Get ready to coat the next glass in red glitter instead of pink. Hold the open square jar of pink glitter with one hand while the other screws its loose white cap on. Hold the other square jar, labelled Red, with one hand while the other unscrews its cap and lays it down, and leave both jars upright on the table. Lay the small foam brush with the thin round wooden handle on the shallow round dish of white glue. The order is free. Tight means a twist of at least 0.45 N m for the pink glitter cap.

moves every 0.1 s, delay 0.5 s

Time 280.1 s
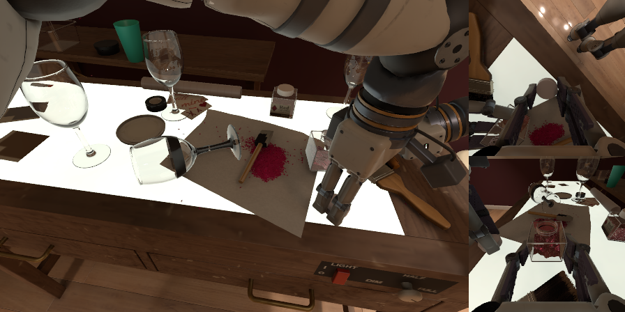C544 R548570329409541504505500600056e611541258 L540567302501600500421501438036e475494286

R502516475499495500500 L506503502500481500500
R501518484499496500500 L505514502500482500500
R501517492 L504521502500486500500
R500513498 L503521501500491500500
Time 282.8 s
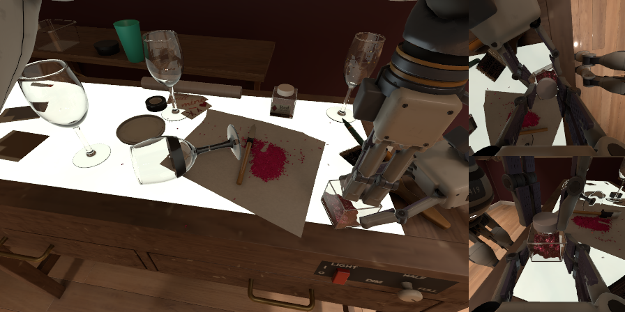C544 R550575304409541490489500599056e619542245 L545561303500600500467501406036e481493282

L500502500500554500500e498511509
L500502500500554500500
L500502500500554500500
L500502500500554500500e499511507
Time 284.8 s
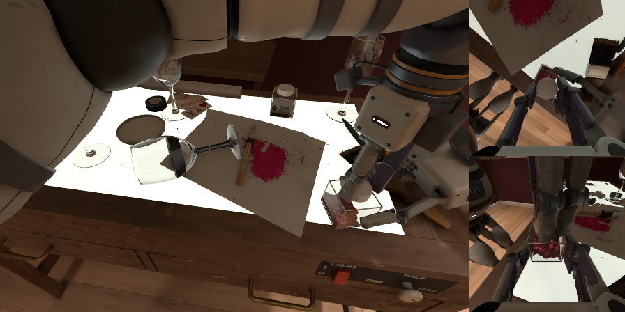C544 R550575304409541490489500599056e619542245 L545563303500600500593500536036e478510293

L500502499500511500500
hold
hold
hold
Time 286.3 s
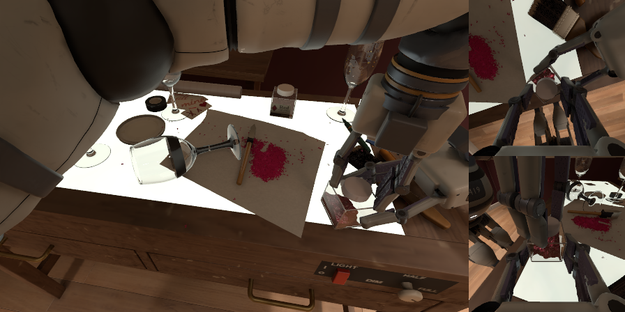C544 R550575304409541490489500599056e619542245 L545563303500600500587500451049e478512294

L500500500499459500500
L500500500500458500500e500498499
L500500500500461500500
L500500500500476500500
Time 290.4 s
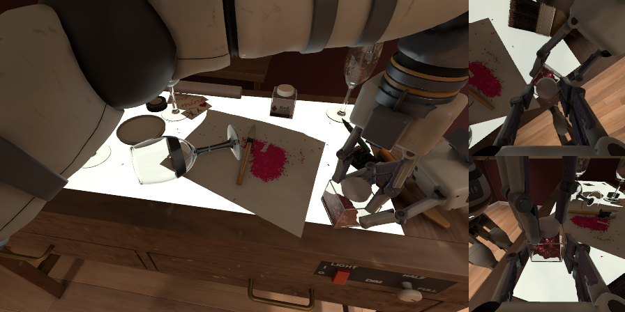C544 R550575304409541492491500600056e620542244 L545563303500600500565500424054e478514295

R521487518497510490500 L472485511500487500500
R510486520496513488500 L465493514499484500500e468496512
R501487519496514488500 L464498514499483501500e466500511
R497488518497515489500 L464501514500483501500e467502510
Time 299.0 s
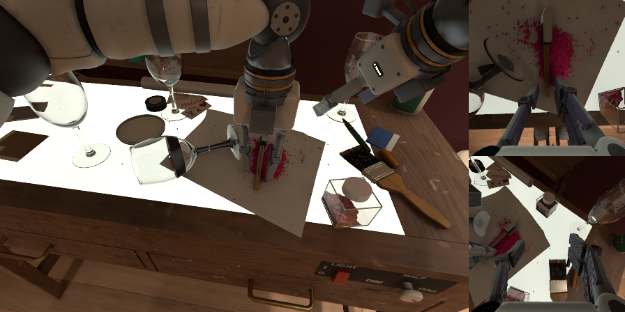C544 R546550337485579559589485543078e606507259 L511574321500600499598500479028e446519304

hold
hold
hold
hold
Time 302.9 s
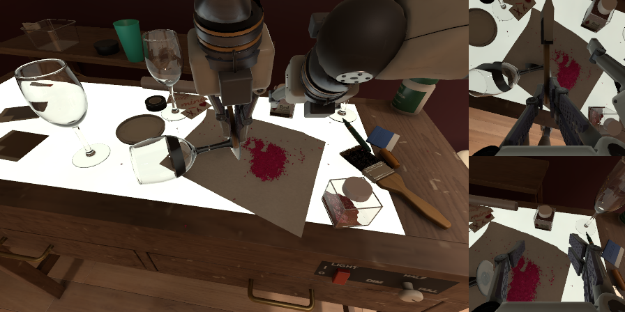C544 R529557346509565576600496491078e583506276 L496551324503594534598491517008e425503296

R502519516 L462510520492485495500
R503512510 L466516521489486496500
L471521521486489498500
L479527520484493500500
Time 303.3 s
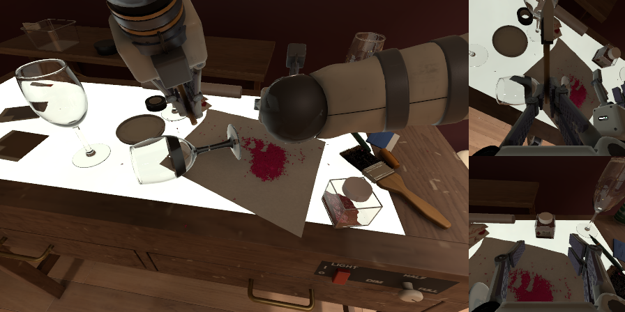C544 R525563352521547586597498477078e572514283 L477547331503590543590478539008e409506290

L486529519483497501500
L492527517484499502500
L495524513486501502500
L499514507493501501500
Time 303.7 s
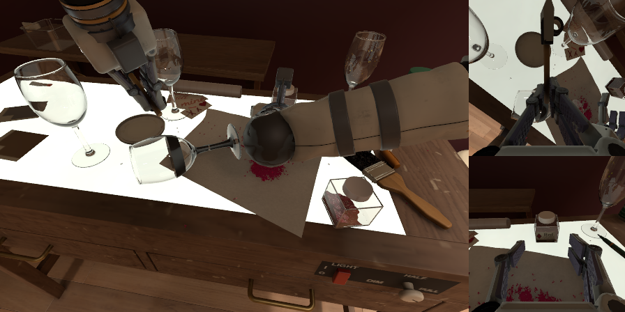C544 R525569357524541588596500474078e569518285 L461552340503595530577479560008e403511289

hold
R500500500
hold
hold
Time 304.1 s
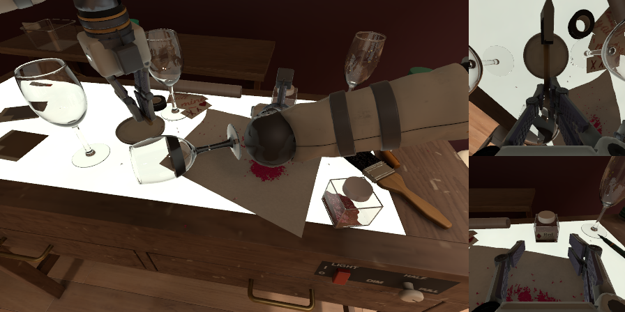C544 R525569357524541588597500474078e569518284 L455564348501600504574497567008e412515296

L500500500
R501503506 L500504500
R505508518501499500500e499504501 L500510500e499508501
R507510526e499511502 L499515501
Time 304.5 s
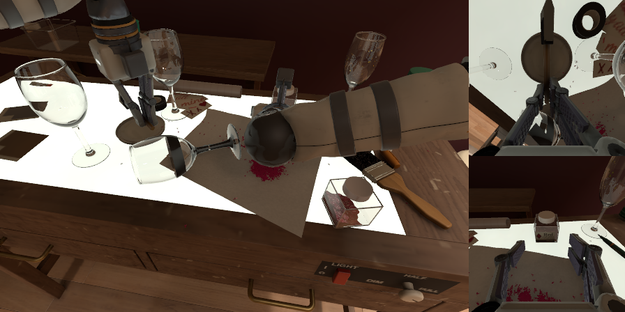C544 R526569357524541588597500474078e569518285 L455566349500600500575500567008e413516296

R508509527e499512502 L499516500
R507507523 L500514500
R505504519500499500500 L500510500
R503502513 L500507500
R502501505
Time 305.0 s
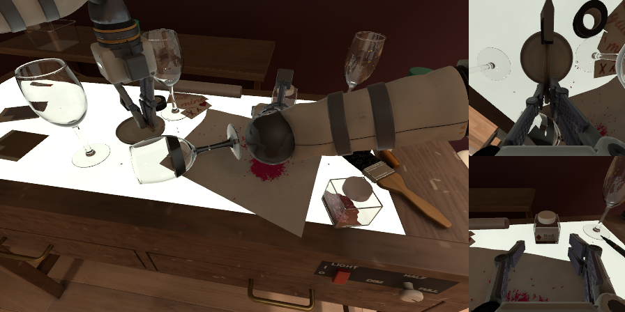C544 R527572362523540588597500474078e569521285 L455569349500600500575500567008e413518297

hold
hold
hold
R500500500500500500460 L500500500500500500540
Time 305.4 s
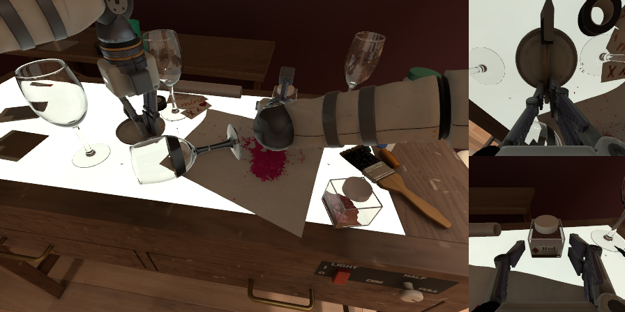C544 R529574372523541588597500475078e567524286 L455575349500600500575500567008e412520297

R500500500500500500460 L500500500500500500540
R500500500500500500460 L500500500500500500540
L500500500500501500540
R500500500500500500460 L500500500500500500540
R500500500500500500460 L500498500500499500537
R500500500500500500490 L500489500
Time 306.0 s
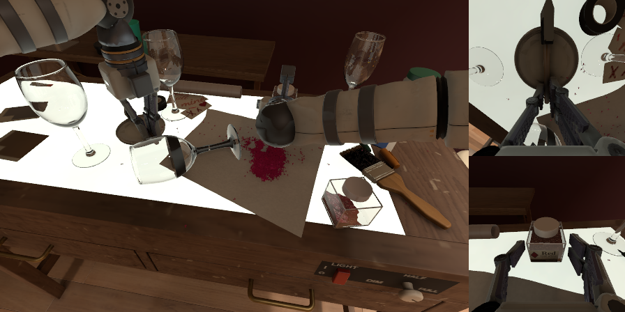C544 R530574373523540589597500475078e567524286 L455575349500600500575500567008e412520297

R500499500500500500490 L500480499
R501491497500497500490 L501472499500501500500
R502483494500493500500 L501468499
R504484491500487500500 L503464498500501500500e506487499
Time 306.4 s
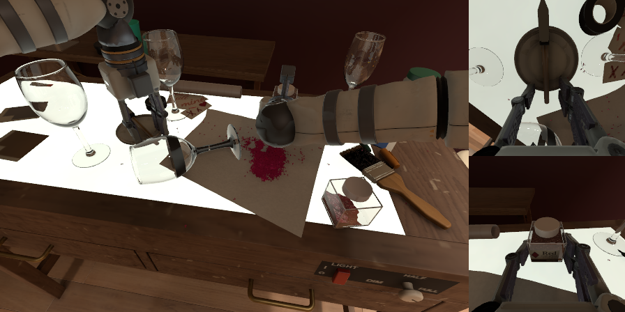C544 R530574373523540589597500475056e567524286 L455575349500600500575500567056e412520297

R505491488500483500500 L506462496501502500500
R505496486500481500500 L515464492504506498500
R505497485500481500500 L523467488507509497500
R505499484500481500500 L528476484509511497500
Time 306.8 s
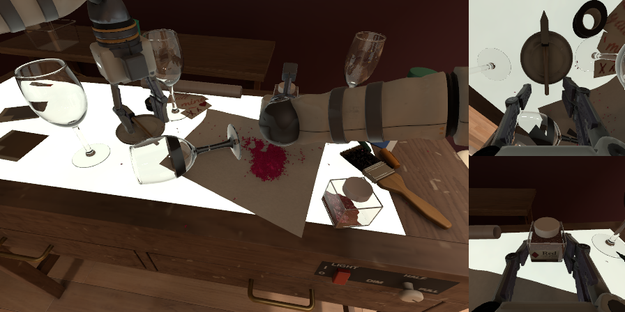C544 R530571371518540590598500480056e571521285 L455563349500600500575500566056e413515296

R506500485500481500500 L530485484510513496500
R506500485500480500500 L530490484511513496500e496499498
R505500484500480500500 L530492484510513497500
R505500484500481500500 L532492484510514497500
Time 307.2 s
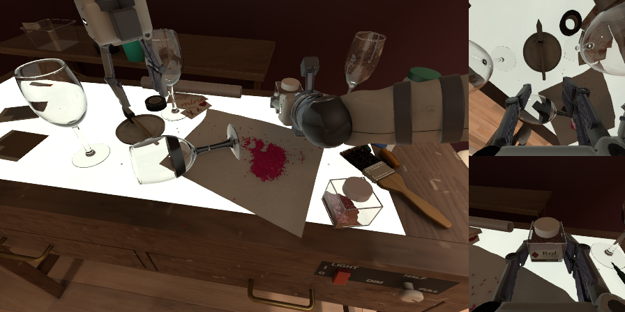C544 R532568365494541591600500507056e587517278 L461548346503600507580494559056e414508294

R506500485499481500500 L533493484510514498500
R506500485499481500500 L534495485509514499500
R506500484500481500500 L536497485508515500500e514496505
R506500484500481500500 L539499486507516502500e521497508
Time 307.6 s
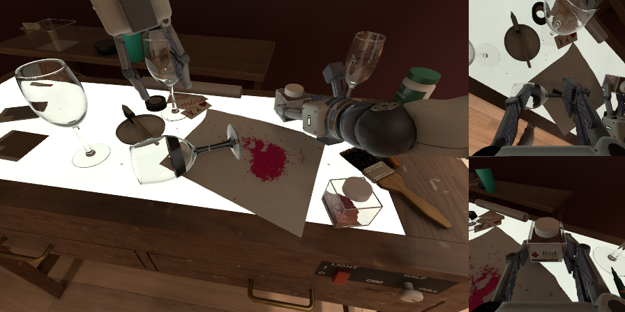C544 R534568358468540586593499535056e600518269 L474542338510597522589482541056e413506293

R506500484500480501500 L540502487505516503500e525496508
R506500484500481500500 L540505488503516503500e528497508
R507500484500481500500 L540507490501516504500e531499508
R506499485500481500500 L540509492498516504500e536500508
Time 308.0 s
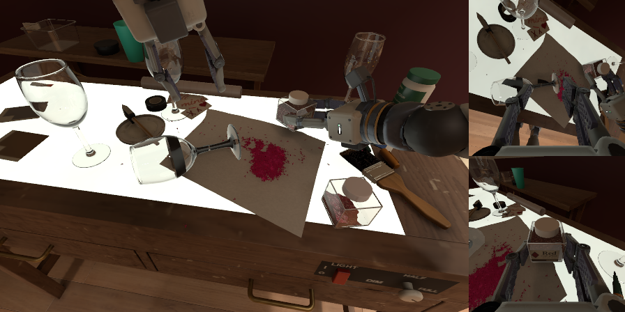C544 R537568352445541573580500560056e608518262 L489540332517593533596477517056e417503294

R506501485500481500500 L539512493497516505500e537505508
R506500484500481500500 L536512495497516505500
R506501484500481500500 L534512495496515504500
R506500484500481500500 L533512496496513504500
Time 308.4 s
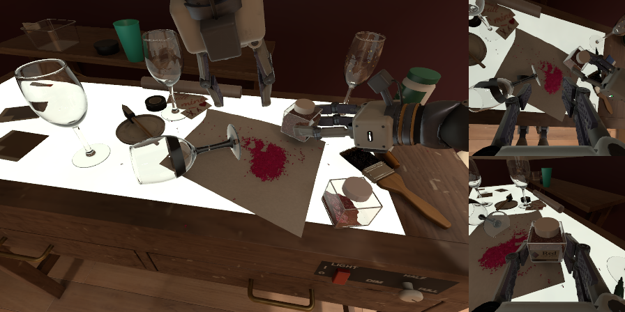C544 R539568345428541557562500578056e610519258 L505541327519592534598481495056e426502296

R506501484500481500500 L530512498495510504500
R506502484500481500500 L525512501494507505500
R505503484500480500500 L522513503493505507500
R506506484499480500500 L519514504492503508500
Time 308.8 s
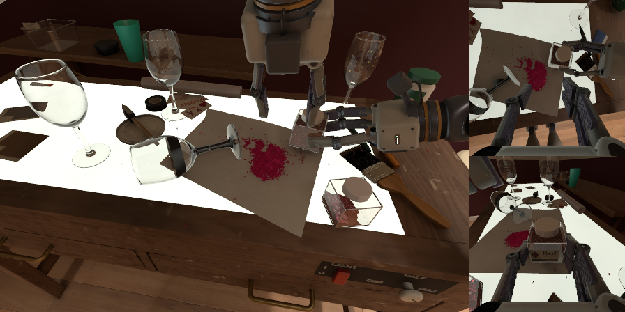C544 R542568337414541531534500594056e610521259 L523547323518596523595489470056e447504300

R506509486499483500500 L516513505493501507500
R503513491500489500500e491514510 L513511505494500507500
R500514496500495500500 L510509504495500506500
R500509499 L506506502
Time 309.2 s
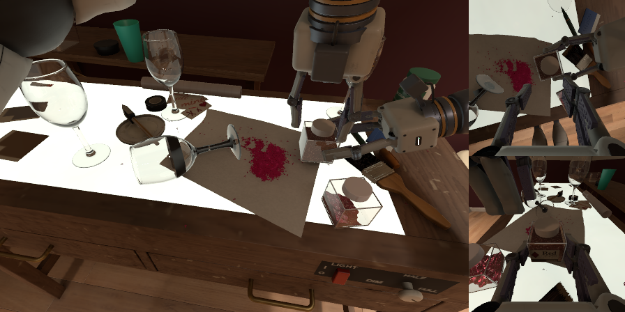C544 R545569330409541505505500600056e607523264 L535552323512599511591494459056e465507298

L501502502500499501500
R499501500
hold
hold
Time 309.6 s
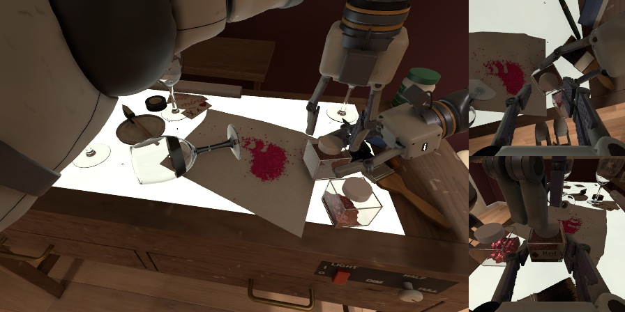C544 R546574326409540489488500599056e602529269 L541557325501600500591499458056e483512291

hold
hold
L500500500
hold
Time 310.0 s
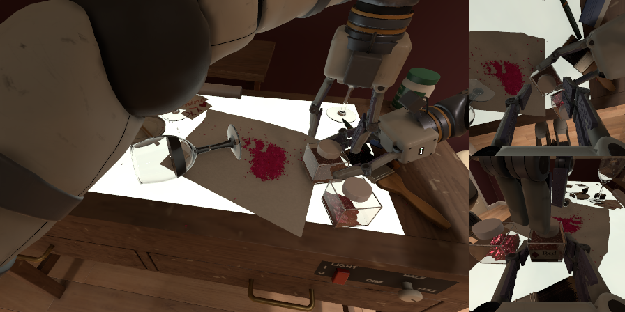C544 R546575326409540489488500599056e602529269 L541557325500600500591500459056e485513290

hold
hold
hold
hold
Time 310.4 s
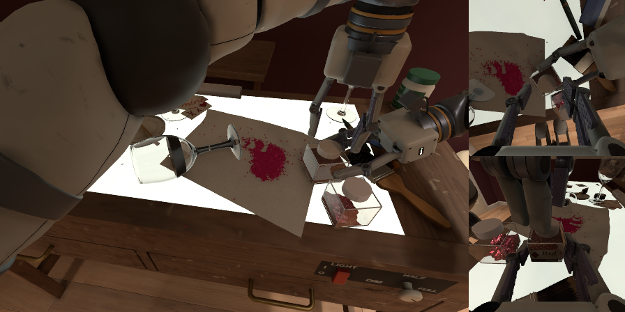C544 R546575326409540489488500599056e602529269 L541557325500600500591500459056e485512290

hold
hold
hold
hold
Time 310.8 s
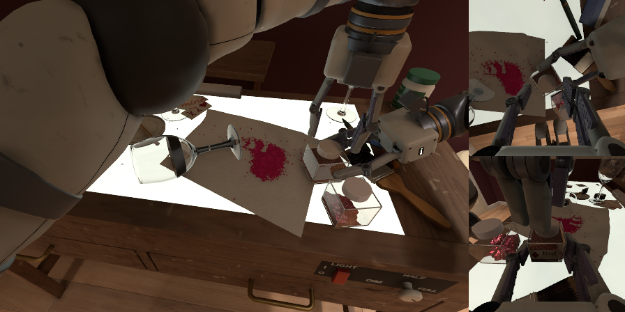C544 R546575326409540489488500599056e602529269 L541557325500600500591500459056e485512290

hold
hold
hold
hold
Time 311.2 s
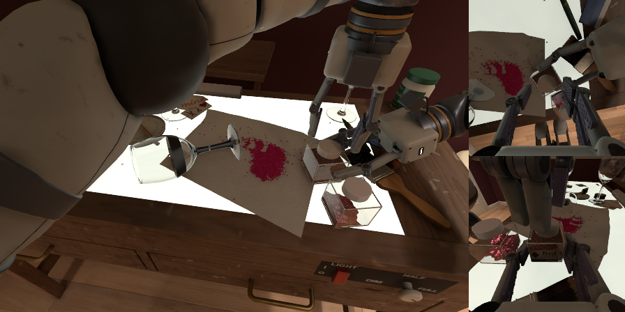C544 R546575326409540489488500599056e602529269 L541557325500600500591500459056e485512290

hold
hold
hold
hold
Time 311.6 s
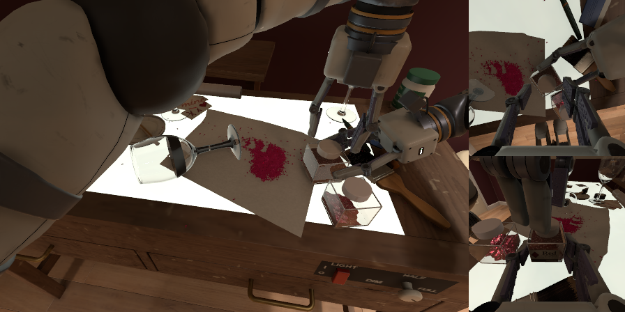C544 R546575326409540489488500599056e602529269 L541557325500600500591500459056e485512290

hold
hold
hold
hold
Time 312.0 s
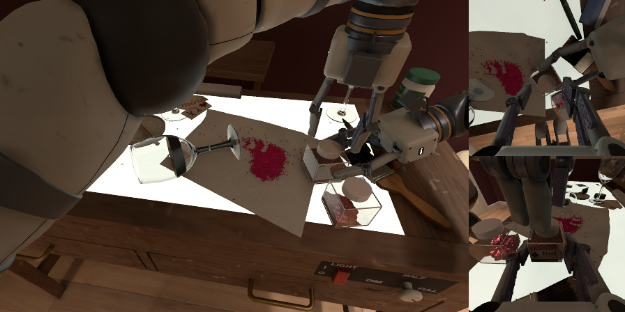C544 R546575326409540489488500599056e602529269 L541557325500600500591500459056e485512290

hold
hold
hold
hold
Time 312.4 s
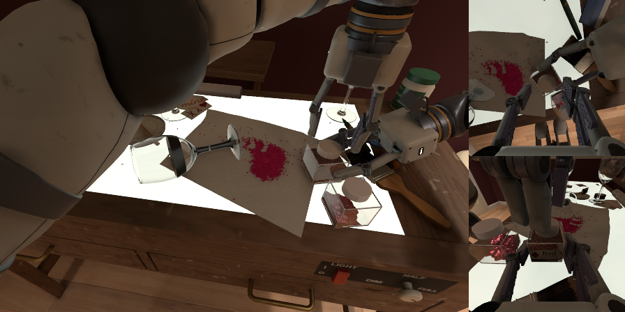C544 R546575326409540489488500599056e602529269 L541557325500600500591500459056e485512290

hold
hold
hold
hold
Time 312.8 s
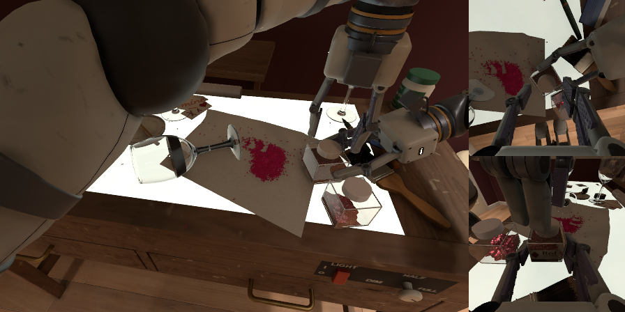C544 R546575326409540489488500599056e602529269 L541557325500600500591500459056e485512290

hold
hold
hold
hold
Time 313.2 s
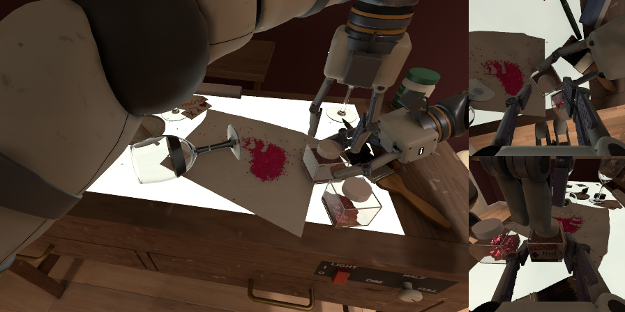C544 R546575326409540489488500599056e602529269 L541557325500600500591500459056e485512290

hold
hold
hold
hold
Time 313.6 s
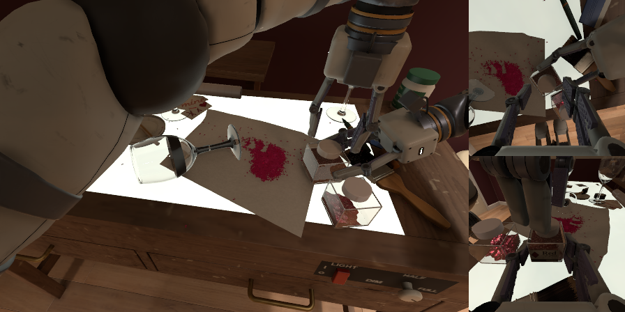C544 R546575326409540489488500599056e602529269 L541557325500600500591500459056e485512290

hold
hold
hold
hold
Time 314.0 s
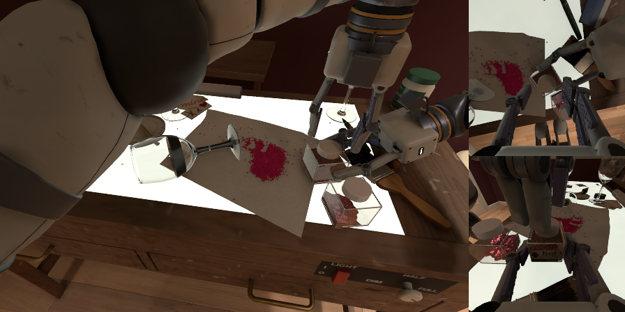C544 R546575326409540489488500599056e602529269 L541557325500600500591500459056e485512290

hold
hold
hold
hold
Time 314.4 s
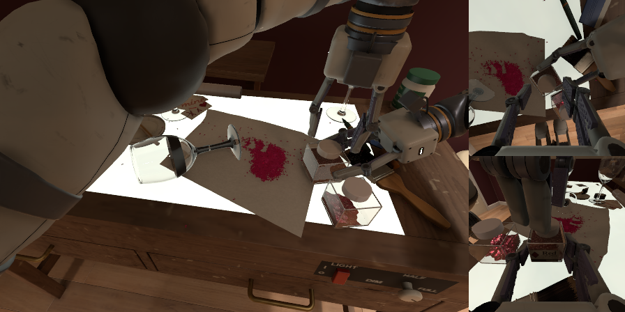C544 R546575326409540489488500599056e602529269 L541557325500600500591500459056e485512290

hold
hold
hold
hold
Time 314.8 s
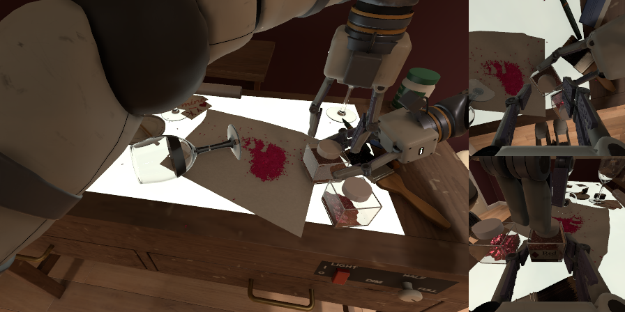C544 R546575326409540489488500599056e602529269 L541557325500600500591500459056e485512290

hold
hold
hold
hold
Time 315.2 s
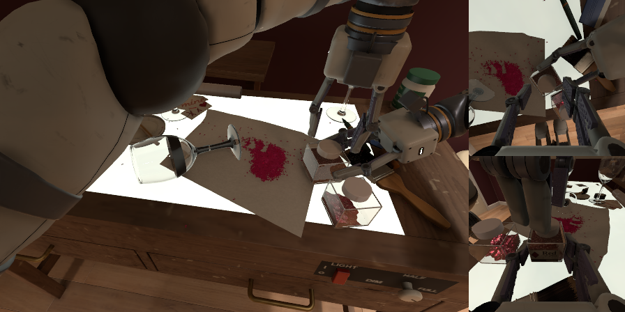C544 R546575326409540489488500599056e602529269 L541557325500600500591500459056e485512290

hold
L500507500
L500513500
L499514500
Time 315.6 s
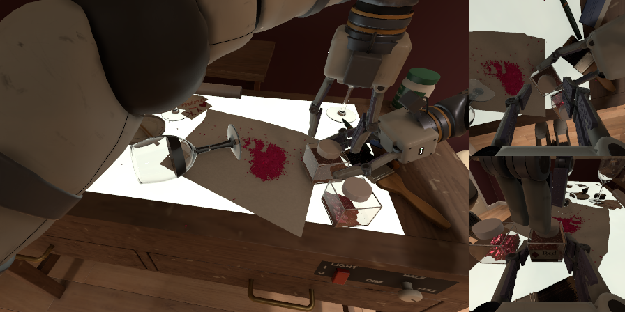C544 R546575326409540489488500599056e602529269 L541557325500600500591500459056e485512290

L500511500
L500506500
hold
hold
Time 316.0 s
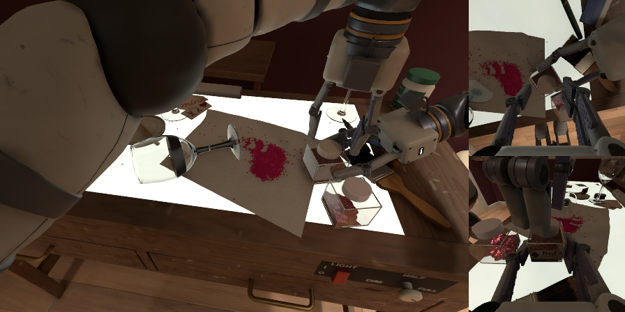C544 R546575326409540489488500599056e602529269 L541560325500600500591500459056e484514291

hold
hold
L500500500500500500470
hold
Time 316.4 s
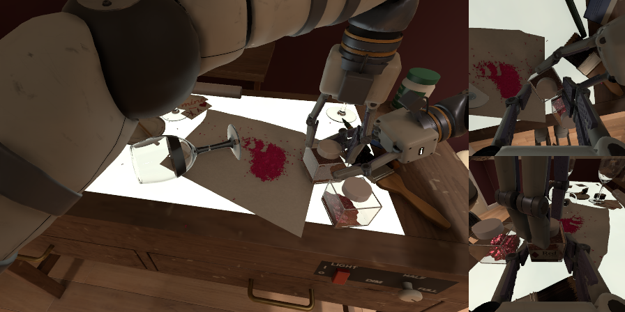C544 R546575326409540489488500599056e602529269 L541563325500600500591500459056e483515292

hold
hold
hold
hold
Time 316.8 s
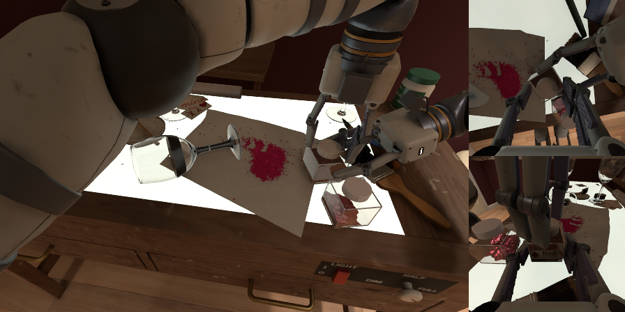C544 R546575326409540489488500599056e602529269 L541563325500600500591500459056e483515292

hold
L500500501500498500500
L500500501500487500500e500502500
L500500501500472500500
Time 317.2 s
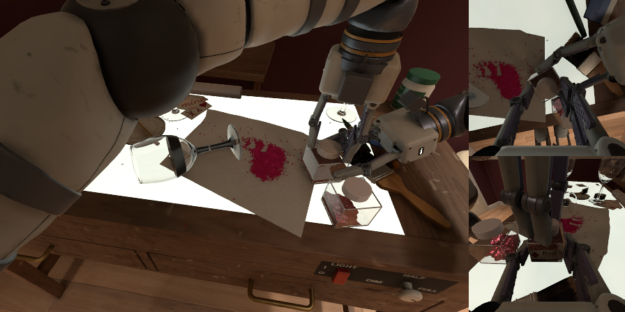C544 R546575326409540489488500599056e602529269 L541563325500600500591500459037e483515292

L500500501500459500500
L500500501500451500500
L500500501500448500500e501500500
L500500501500448500500
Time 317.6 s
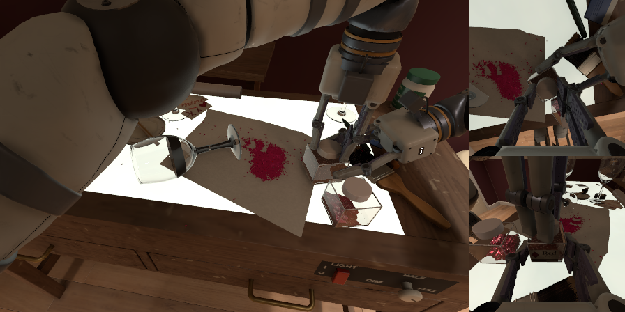C544 R546575326409540488487500599056e602529269 L541563325500600500594500465036e483515292

L500500500500449500500
L500500500500449500500
L500500500500449500500e501500501
L500500501500450500500
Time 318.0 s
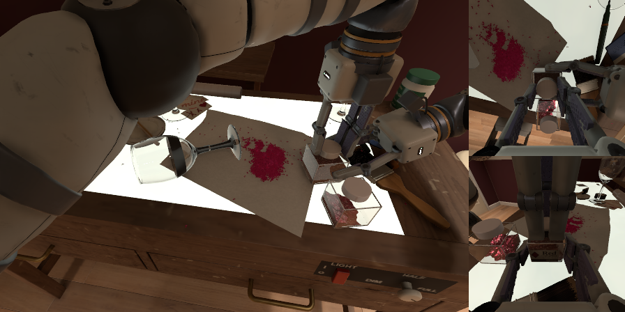C544 R546575326409540489488500599056e602529269 L541563325500600500594500533036e483514292

L500500501500449500500
L500500501500449500500
L499500500500449500500e498499501
L499500500500450500500
